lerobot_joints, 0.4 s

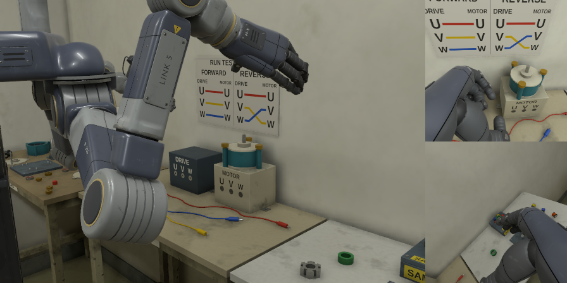R joints 90 75 -23 110 92 -99 76, 377 -382 1252, 51 65 -56, 73 -67 -12, 96, tips 15 -12 123, 21 106 124, 4 106 125, -13 107 122, -28 104 102. L joints 73 44 -43 135 54 -96 59, 419 246 1087, 36 -52 -78, -88 -46 -9, 17, tips 17 -24 106, 17 -67 108, 6 -44 74, -10 -40 66, -22 -39 60. Torso joints 571. Base. Camera -52 -1016 1299, 43 87 -22, 89 -45 -3
{"right_j1.pos": 90.0, "right_j2.pos": 74.7, "right_j3.pos": -23.1, "right_j4.pos": 109.7, "right_j5.pos": 91.7, "right_j6.pos": -98.9, "right_j7.pos": 76.2, "right_grip.pos": 100, "right_thumb_x.pos": 14.9, "right_thumb_y.pos": -12.0, "right_thumb_z.pos": 123.1, "right_index_x.pos": 21.1, "right_index_y.pos": 105.6, "right_index_z.pos": 124.2, "right_middle_x.pos": 3.9, "right_middle_y.pos": 106.3, "right_middle_z.pos": 125.3, "right_ring_x.pos": -12.5, "right_ring_y.pos": 106.7, "right_ring_z.pos": 121.6, "right_little_x.pos": -28.1, "right_little_y.pos": 104.3, "right_little_z.pos": 102.2, "left_j1.pos": 72.6, "left_j2.pos": 43.5, "left_j3.pos": -42.8, "left_j4.pos": 135.0, "left_j5.pos": 54.4, "left_j6.pos": -96.1, "left_j7.pos": 59.2, "left_grip.pos": 17, "left_thumb_x.pos": 16.7, "left_thumb_y.pos": -23.9, "left_thumb_z.pos": 106.4, "left_index_x.pos": 17.1, "left_index_y.pos": -67.5, "left_index_z.pos": 108.0, "left_middle_x.pos": 6.0, "left_middle_y.pos": -43.8, "left_middle_z.pos": 73.9, "left_ring_x.pos": -10.3, "left_ring_y.pos": -40.2, "left_ring_z.pos": 66.4, "left_little_x.pos": -21.6, "left_little_y.pos": -38.9, "left_little_z.pos": 60.2, "t1.pos": 570.6, "forward.pos": 0.0, "left.pos": 0.0, "turn_left.pos": 0.0}

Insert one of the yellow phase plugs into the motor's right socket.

{"right_j1.pos": 90.0, "right_j2.pos": 74.8, "right_j3.pos": -23.1, "right_j4.pos": 109.7, "right_j5.pos": 91.7, "right_j6.pos": -98.9, "right_j7.pos": 76.2, "right_grip.pos": 100, "right_thumb_x.pos": 14.9, "right_thumb_y.pos": -12.0, "right_thumb_z.pos": 123.1, "right_index_x.pos": 21.1, "right_index_y.pos": 105.6, "right_index_z.pos": 124.3, "right_middle_x.pos": 3.9, "right_middle_y.pos": 106.3, "right_middle_z.pos": 125.3, "right_ring_x.pos": -12.6, "right_ring_y.pos": 106.7, "right_ring_z.pos": 121.6, "right_little_x.pos": -28.2, "right_little_y.pos": 104.3, "right_little_z.pos": 102.2, "left_j1.pos": 68.1, "left_j2.pos": 27.8, "left_j3.pos": -66.4, "left_j4.pos": 135.0, "left_j5.pos": 27.8, "left_j6.pos": -88.7, "left_j7.pos": 56.2, "left_grip.pos": 11, "left_thumb_x.pos": 17.2, "left_thumb_y.pos": -29.7, "left_thumb_z.pos": 104.5, "left_index_x.pos": 18.3, "left_index_y.pos": -61.7, "left_index_z.pos": 105.7, "left_middle_x.pos": 6.0, "left_middle_y.pos": -43.8, "left_middle_z.pos": 72.7, "left_ring_x.pos": -10.3, "left_ring_y.pos": -40.2, "left_ring_z.pos": 65.4, "left_little_x.pos": -21.4, "left_little_y.pos": -38.9, "left_little_z.pos": 60.0, "t1.pos": 570.0, "forward.pos": 0.1, "left.pos": 0.1, "turn_left.pos": 0.0}
